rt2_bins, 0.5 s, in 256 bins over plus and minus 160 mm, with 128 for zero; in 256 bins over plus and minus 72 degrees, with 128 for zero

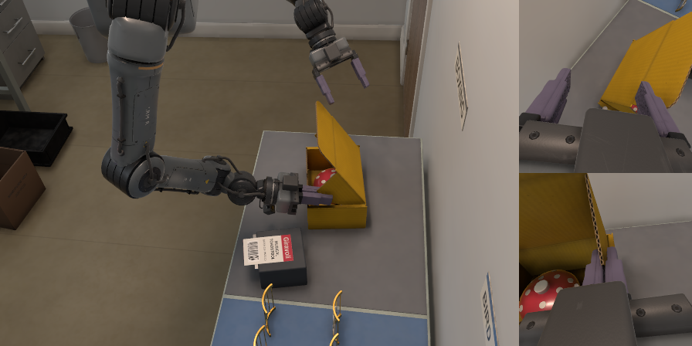R 335 -163 112, 98 -4 -21, -5 -100 0, 6. L 406 37 275, 37 -67 -64, -93 -31 -21, 84. Base. Camera 251 -1067 1142, -6 70 -72, 100 -1 -9

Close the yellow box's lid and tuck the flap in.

0 128 128 128 128 128 128 240 113 59 123 141 138 97 40 128 128 128
